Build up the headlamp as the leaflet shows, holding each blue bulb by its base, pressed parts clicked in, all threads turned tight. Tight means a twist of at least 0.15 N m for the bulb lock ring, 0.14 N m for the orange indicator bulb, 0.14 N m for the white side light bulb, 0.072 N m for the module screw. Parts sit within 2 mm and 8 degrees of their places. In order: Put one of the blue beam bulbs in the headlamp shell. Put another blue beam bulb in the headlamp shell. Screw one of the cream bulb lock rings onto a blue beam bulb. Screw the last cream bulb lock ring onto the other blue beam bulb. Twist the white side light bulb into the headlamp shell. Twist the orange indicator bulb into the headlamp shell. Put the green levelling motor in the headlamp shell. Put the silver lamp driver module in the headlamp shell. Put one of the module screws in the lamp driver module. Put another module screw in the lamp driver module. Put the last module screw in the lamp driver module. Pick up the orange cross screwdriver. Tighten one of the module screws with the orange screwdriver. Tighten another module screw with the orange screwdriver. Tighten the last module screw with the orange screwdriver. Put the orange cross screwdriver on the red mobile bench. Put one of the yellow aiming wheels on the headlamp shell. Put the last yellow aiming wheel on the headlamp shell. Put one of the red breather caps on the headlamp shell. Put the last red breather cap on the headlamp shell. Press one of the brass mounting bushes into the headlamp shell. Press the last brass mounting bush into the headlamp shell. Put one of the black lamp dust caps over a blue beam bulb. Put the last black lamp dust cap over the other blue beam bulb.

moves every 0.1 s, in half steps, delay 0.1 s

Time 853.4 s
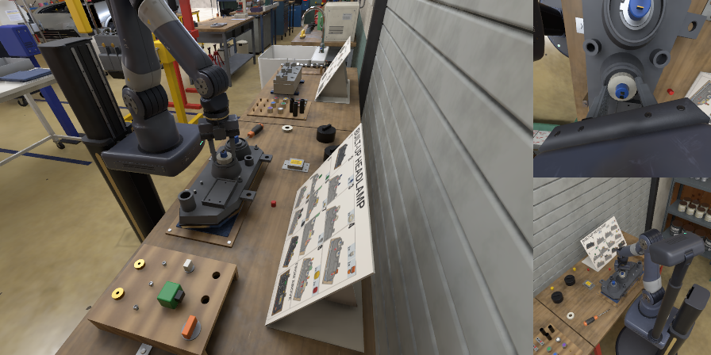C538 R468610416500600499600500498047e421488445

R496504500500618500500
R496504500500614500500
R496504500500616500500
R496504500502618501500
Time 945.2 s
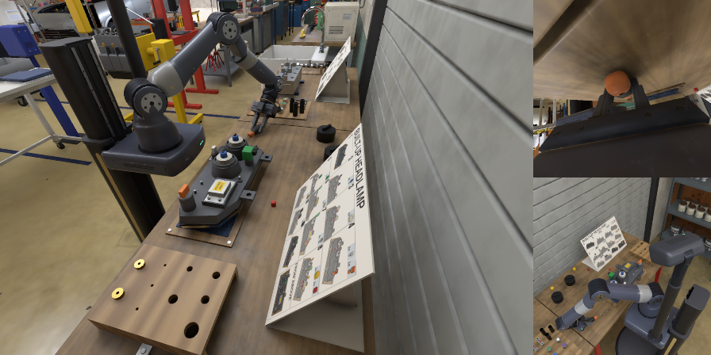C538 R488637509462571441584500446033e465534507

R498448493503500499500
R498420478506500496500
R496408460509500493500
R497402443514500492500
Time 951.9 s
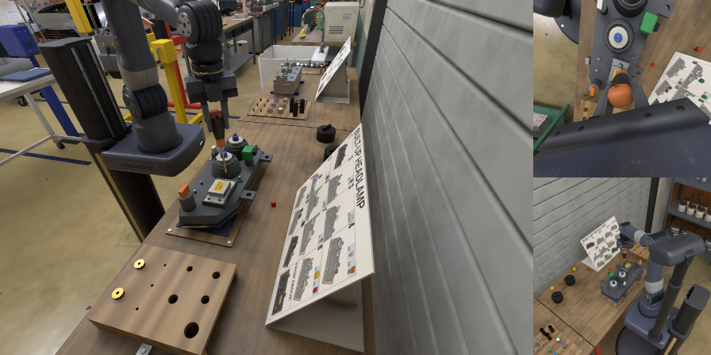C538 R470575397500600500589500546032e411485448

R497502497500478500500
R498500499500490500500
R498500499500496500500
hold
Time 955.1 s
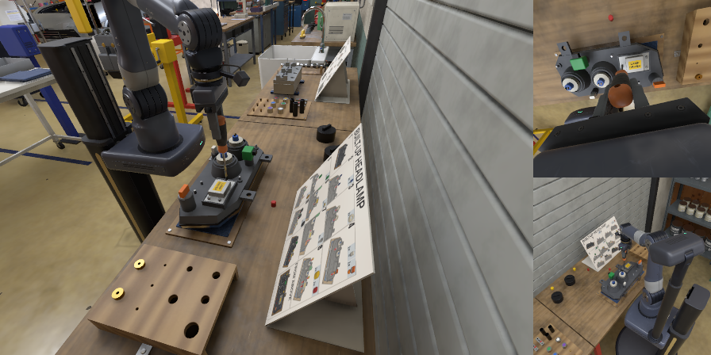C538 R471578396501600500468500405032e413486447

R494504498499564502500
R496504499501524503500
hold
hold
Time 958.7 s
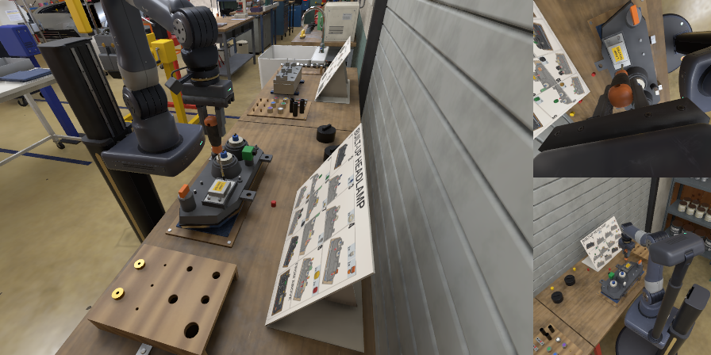C538 R469577395500600500400500508032e412486447

R506498502500384500500
R506500502500388500500
R506500502500386500500
R505498504500386500500
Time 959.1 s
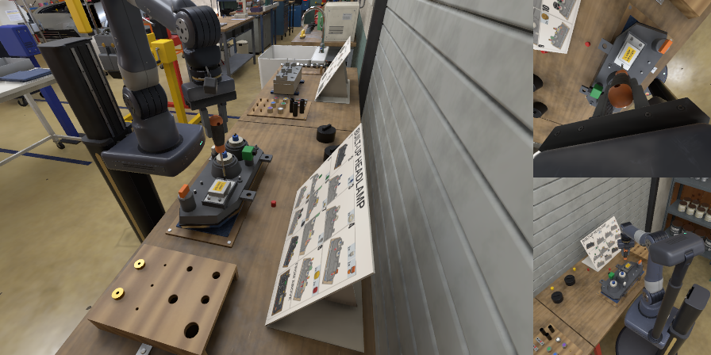C538 R471577395500600500429500429032e413486447

R502498505500384500500
R500498506498384499500
R500500506498386499500
R500500506500386500500
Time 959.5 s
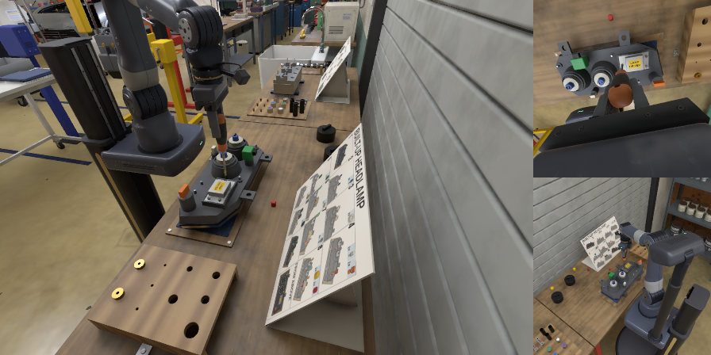C538 R471577397500600499510499401032e412486447

R497500507500386500500
R495498507500388500500
R494498504500392500500
R497506503500434500500
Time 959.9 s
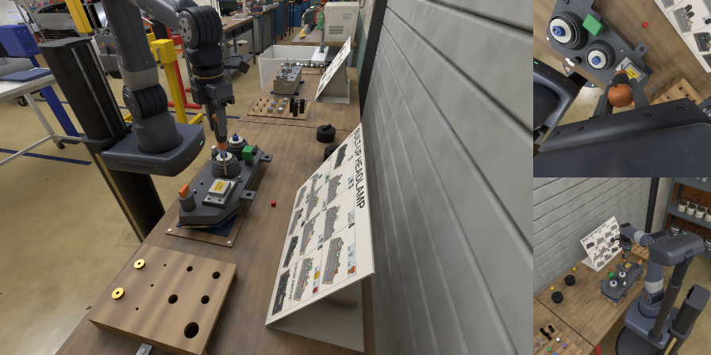C538 R471577398500600500582500442032e412486448

R497510501500484500500
R501508498500544500500
R504502495500592500500
R503502493500612500500
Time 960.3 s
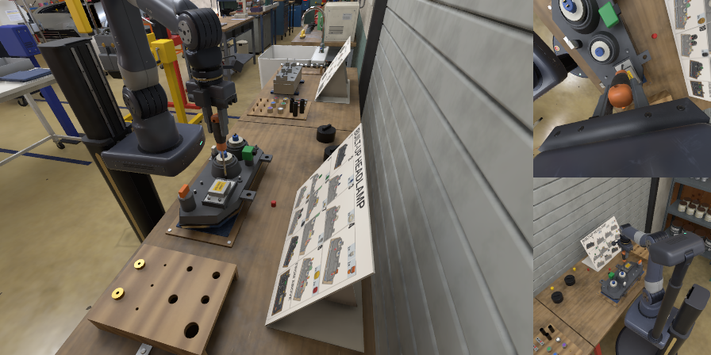C538 R471578398500600500579500439032e412486448

R503502493500616500500
R501502492500618500500
R498502493500616500500
R497502492500616500500
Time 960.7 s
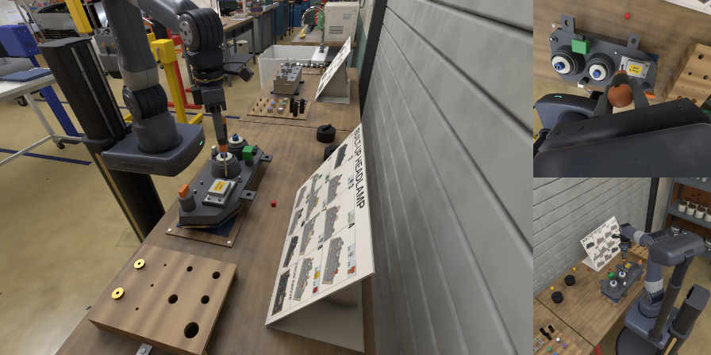C538 R471578397500600500505500400032e413486447

R494502493499618502500
R493502495499614502500
R493502495499618502500
R491502496501616503500
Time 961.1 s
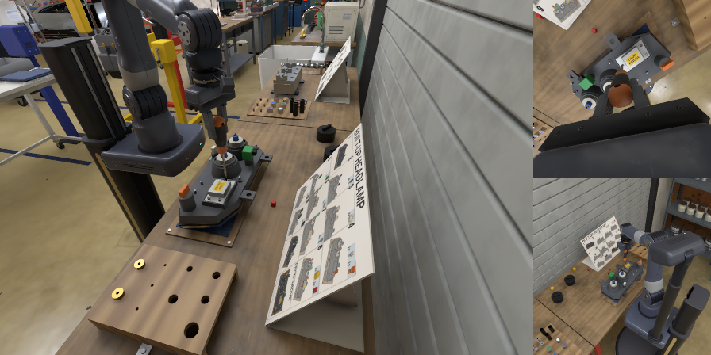C538 R471578395501600500426500432032e413486447

R490502498502616501500
R491502501500616500500
R492502503501618503500
R492502503501616503500
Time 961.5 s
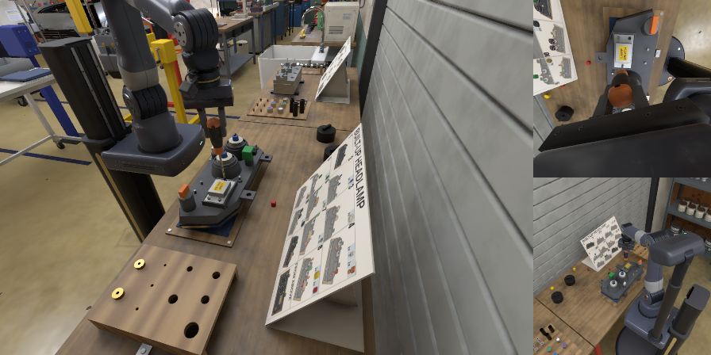C538 R469578395501600499401501513032e412486447

R491502505502616501500
R493502506502616501500
R495502507502616501500
R497502507502614501500
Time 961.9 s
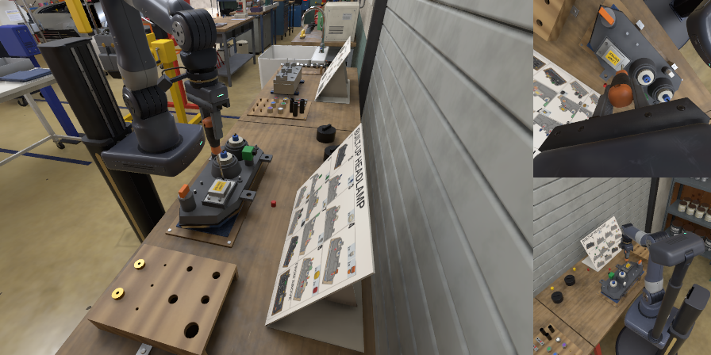C538 R468579396500600500447500585032e411486448

R499502508502614501500
R502502507502614501500
R502502507502608501500
R500502504500566500500
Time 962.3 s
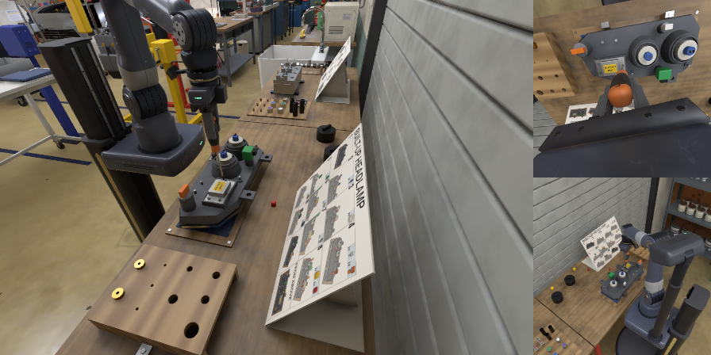C538 R468579397500600500530500595032e411485448

R499502502500524500500
R500502500
hold
hold
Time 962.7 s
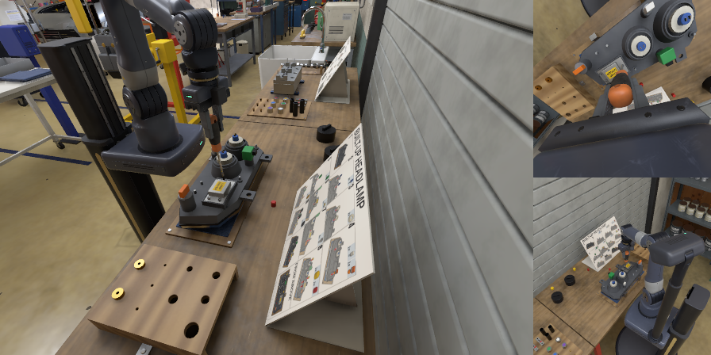C538 R468579398500600500549500587032e411485449

R500496500
R498490499500490500500
R497490497500450500500
R498496495500408500500
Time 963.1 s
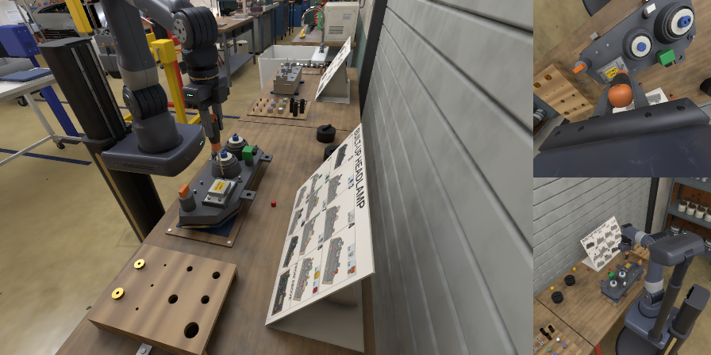C538 R468577398500600500534500594032e410485449

R498500493500390500500
R498500493500386500500
R500498494500386500500
R502498494500388500500
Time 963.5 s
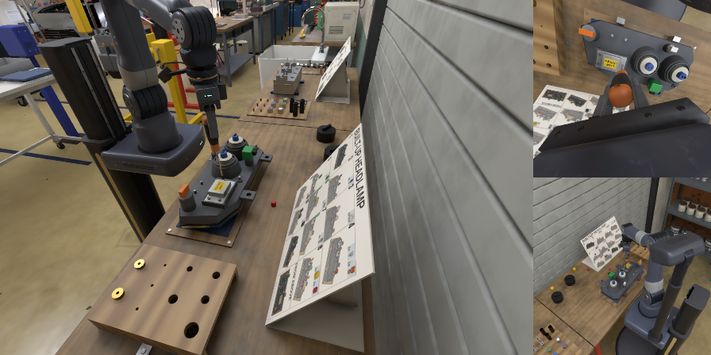C538 R468577396500600500451500587032e411485448

R504500495500386500500
R504500495500386500500
R506498496500386500500
R505498498500388500500
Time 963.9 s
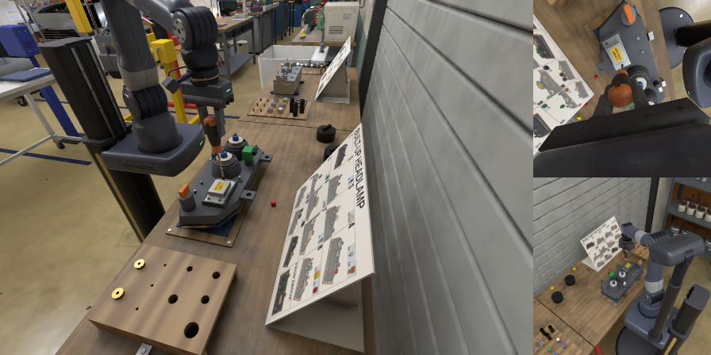C538 R469577395500600500402500518032e412486447

R504500500500386500500
R506500502500384500500
R506498502500386500500
R505498504500388500500
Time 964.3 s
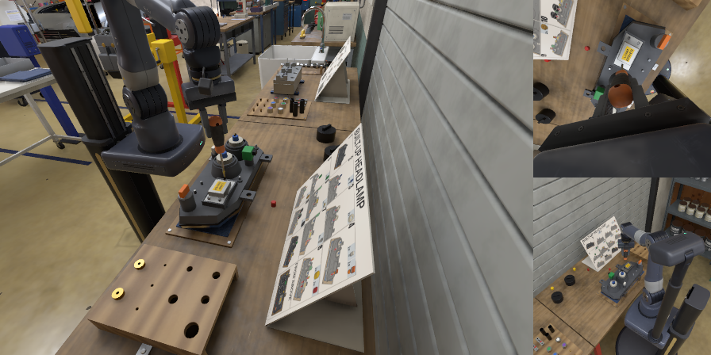C538 R470577395500600500423500436032e413486447

R505500504500386500500
R502500505500384500500
R502498507500384500500
R500498506498386499500
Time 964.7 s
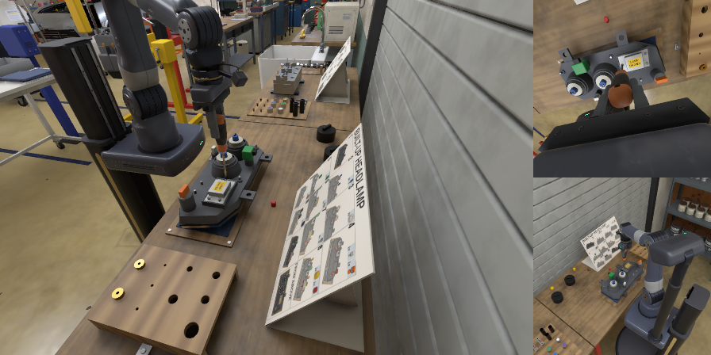C538 R471577397500600500499500400032e413486447

R498500506498386499500
R498500506500388500500
R495498507500386500500
R496500505500392500500
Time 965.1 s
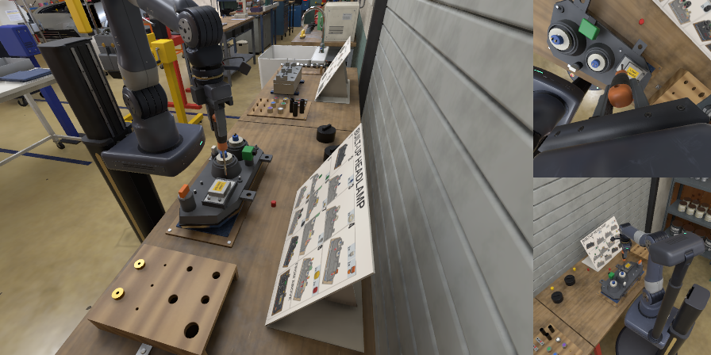C538 R471577398500600500576500435032e412486448

R497506503500434500500
R498510499500486500500
R501506498500546500500
R503502497500592500500
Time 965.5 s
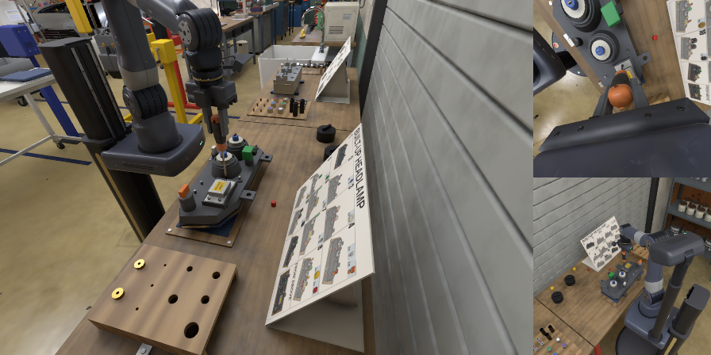C538 R471579398500600500584500446032e412486448

R502502494500610500500
R503502493500614500500
R501502492500618500500
R498502493500616500500
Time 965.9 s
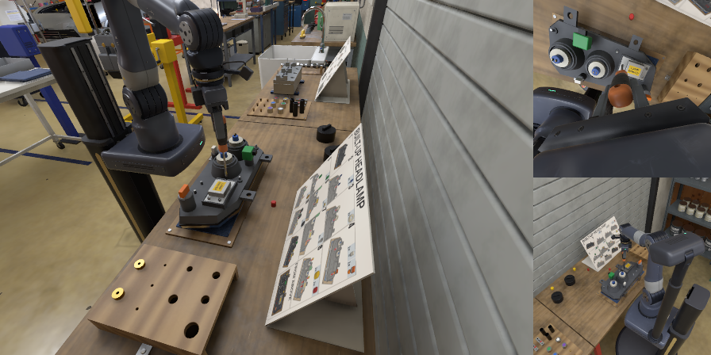C538 R471579397500600500515500401032e413486447

R497502492500616500500
R496502494500616500500
R494502493499616502500
R493502495499618502500
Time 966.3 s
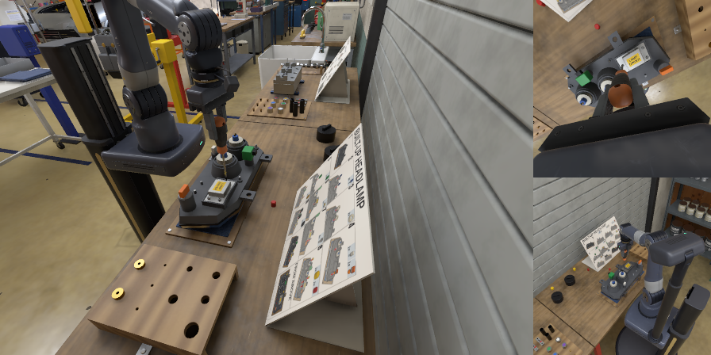C538 R471579396500600500434500425032e413486447

R493502497500618500500
R492502499500616500500
R492502499500614500500
R493502502502612501500
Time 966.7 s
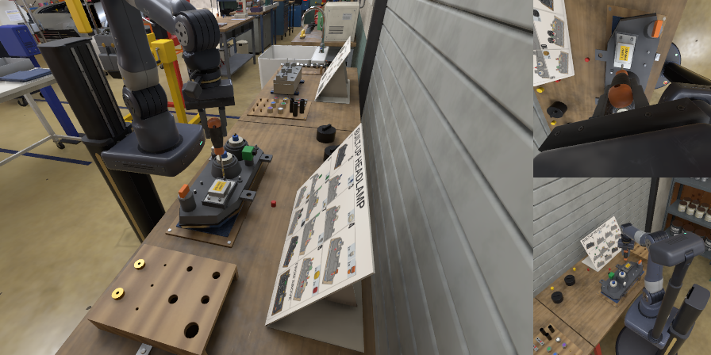C538 R469579395500600500400500503032e412486447

R492502503500614500500
R493502506500616500500
R496502505502614501500
R496502505502614501500
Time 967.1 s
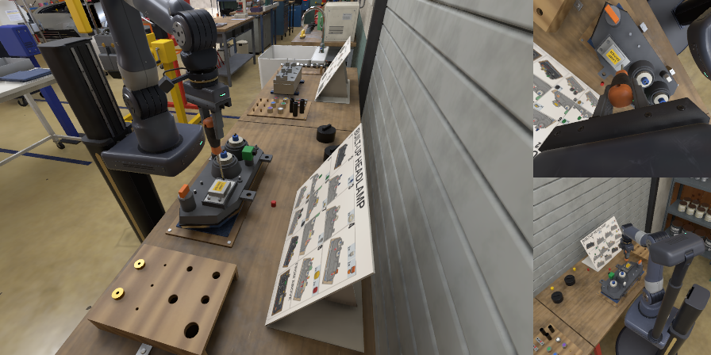C538 R468579396500600500439500579032e412486448

R497502507502614501500
R499502508500614500500
R502502507500614500500
R502502505502606501500
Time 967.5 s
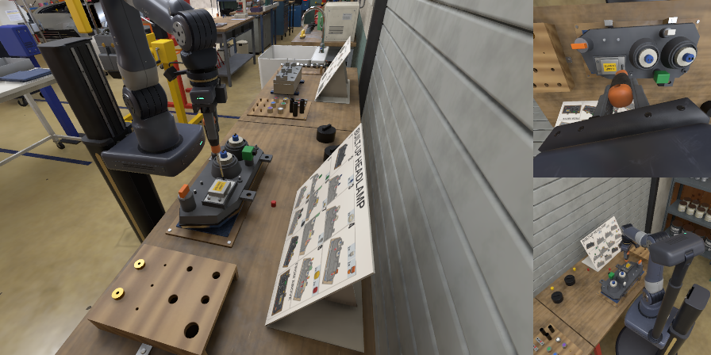C538 R468579397500600500520500598032e411485448

R501502503502568501500
R499502502500524500500
hold
hold
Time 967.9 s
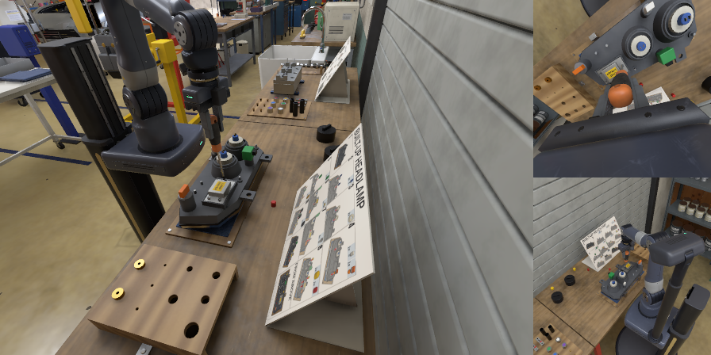C538 R468579398500600500549500587032e411485449

R500496500
R500490500500490500500
R499490497500450500500
R496496494500408500500
R497500492500388500500
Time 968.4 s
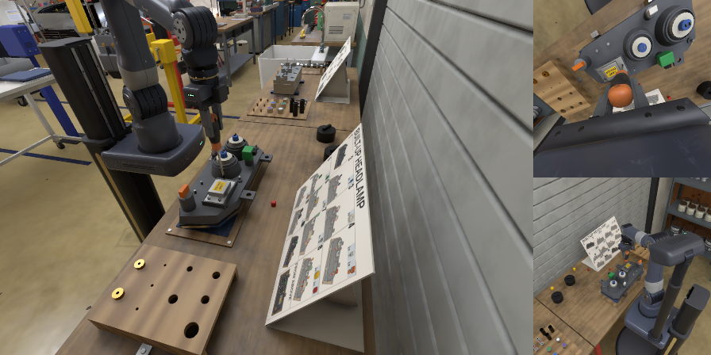C538 R468577397500600500525500597032e411485449

R500500494500384500500
R502498494500384500500
R502498494500386500500
R502500494500388500500
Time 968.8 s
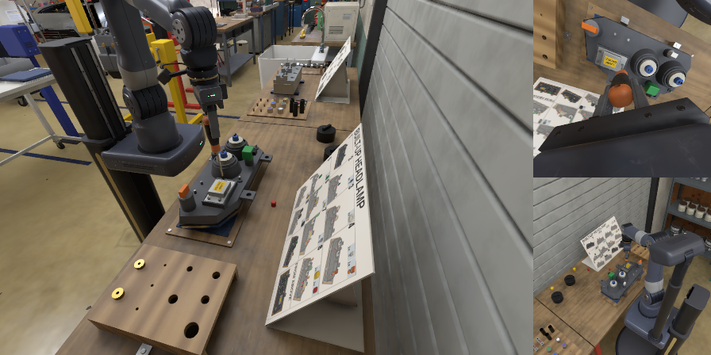C538 R468577396500600500442500581032e411486448

R504500495500386500500
R503498497500386500500
R505498498500386500500
R506500500500384500500
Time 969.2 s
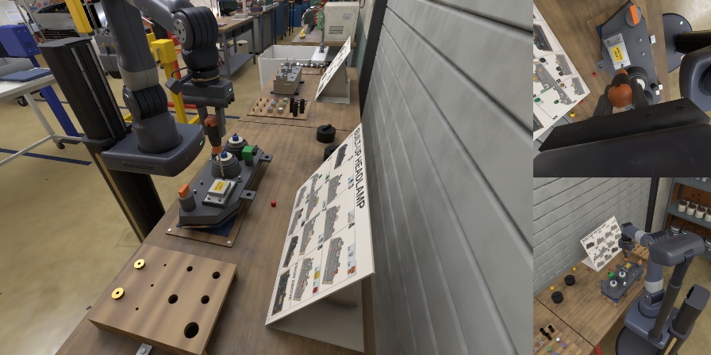C538 R469577395500600500400500507032e412486447

R506500500500386500500
R506498502500384500500
R505498504500386500500
R502500505500388500500
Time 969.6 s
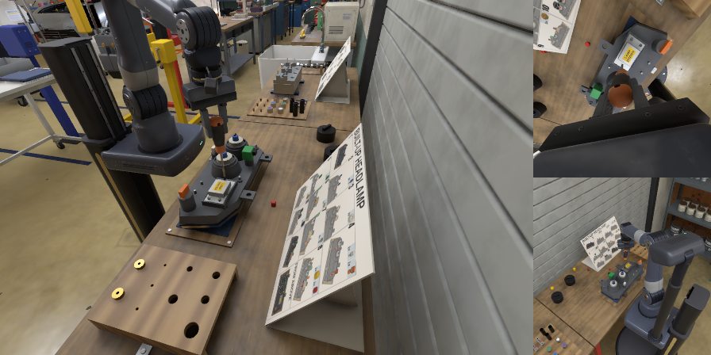C538 R471577395500600500430500429032e413486447

R502500505500384500500
R502498505500384500500
R500498506500384500500
R498498506500386500500
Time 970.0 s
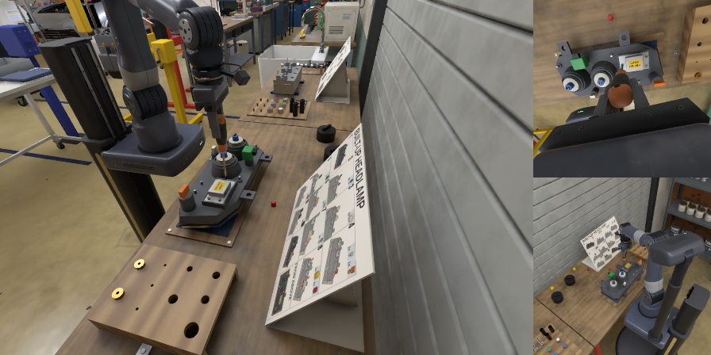C538 R471577397500600500509500400032e413486447

R498500506500386500500
R495500507500386500500
R496500505501394498500
R497504503501436498500
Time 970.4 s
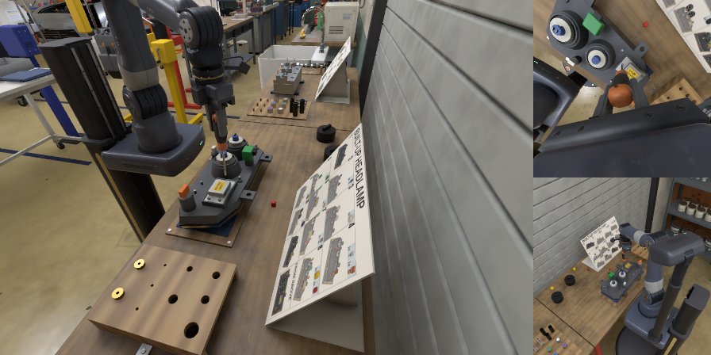C538 R471578398500600500582500443032e412486448

R497510501500486500500
R501508498500544500500
R504502495500590500500
R503502493500612500500
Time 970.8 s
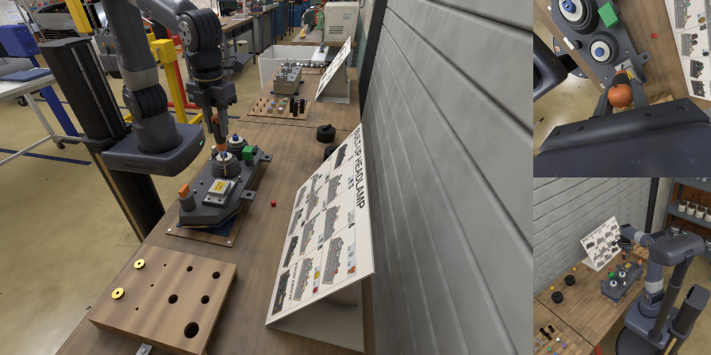C538 R471579398500600500579500439032e412486447

R503502493500618500500
R500502494499616502500
R498502493499616502500
R497502492500616500500
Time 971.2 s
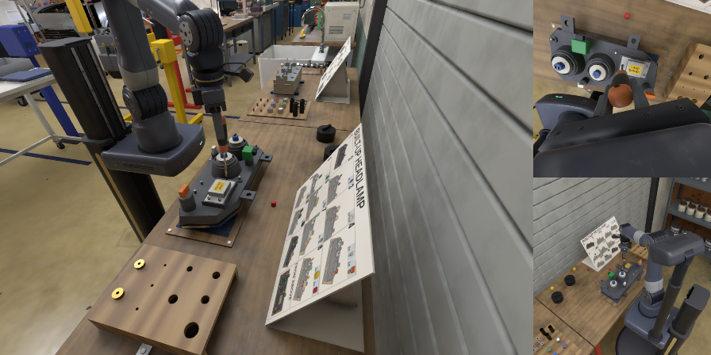C538 R471579397500600500505500400032e413486447

R494502493500618500500
R493502495499616502500
R493502495499614502500
R491502496501614503500
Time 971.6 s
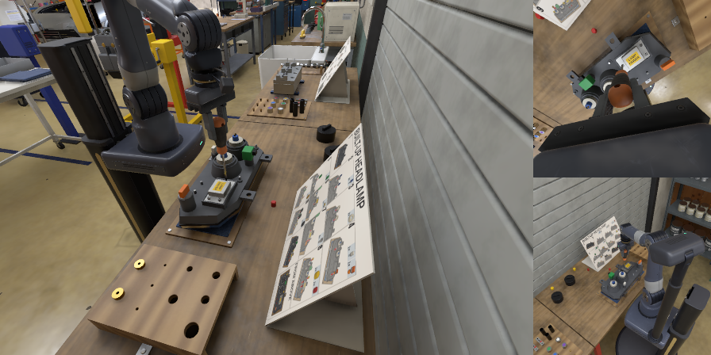C538 R471579396501600500426500432032e413486447

R490502498502618501500
R491502501501614503500
R492502503501616503500
R492502503502614501500
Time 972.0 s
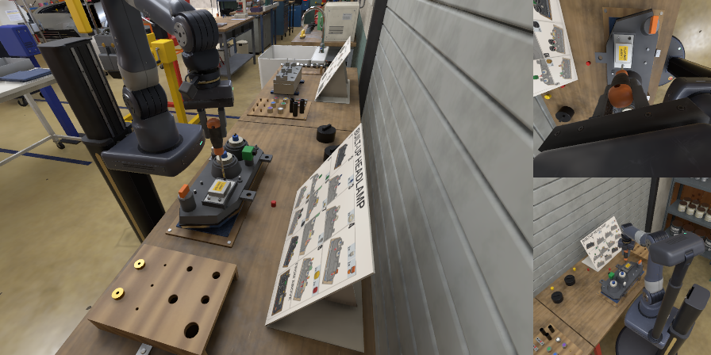C538 R469579395500600500401500514032e412486447

R493502506502612501500
R495502507502614501500
R497502507502616501500
R497502507502614501500
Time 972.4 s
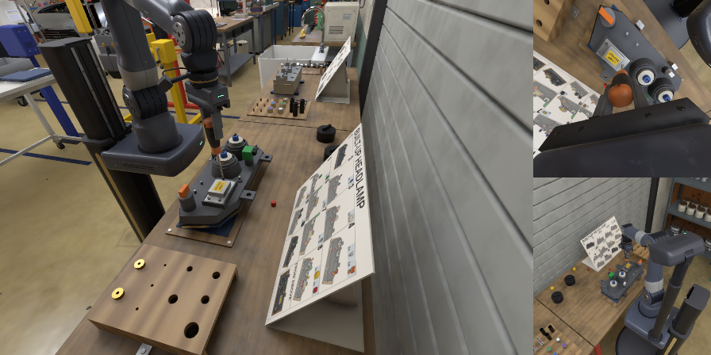C538 R468579396500600499448501585032e411486448

R499502508502612501500
R502502507502616501500
R502502507502608501500
R500502504501568498500
